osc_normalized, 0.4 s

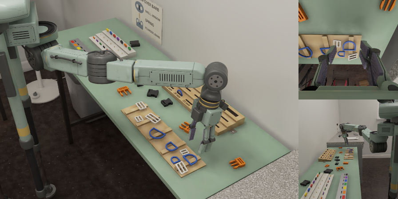R 683 -496 80, -16 -5 -99, 30 -95 0, 58. Base. Camera 301 -1285 901, 21 77 -60, 97 -26 0

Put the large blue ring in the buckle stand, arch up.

[0.000, 0.000, 0.000, 0.000, 0.000, 0.000, 0.03, 0.016, 0.008, -0.009]
